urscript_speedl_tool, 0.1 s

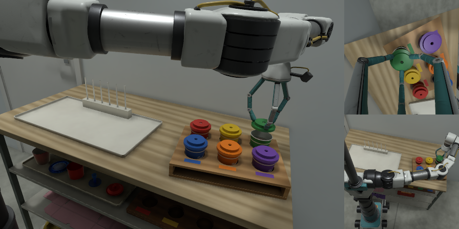R 323 333 667, 0 100 0, -94 0 -34, 53, tips 0 -33 200, 28 16 199, -29 17 199. Base. Camera 478, 2 43 90, 100 -5 0

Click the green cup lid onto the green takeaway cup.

speedl(in_tool([-0.004, -0.005, 0.073, 0.00, 0.00, 0.00]), a=5)
rq_move(200)
set_thumb([0.000, 0.000, 0.000])
set_index([0.000, 0.000, 0.000])
set_middle([0.000, 0.000, 0.000])
set_base([0.000, 0.000, 0.00])
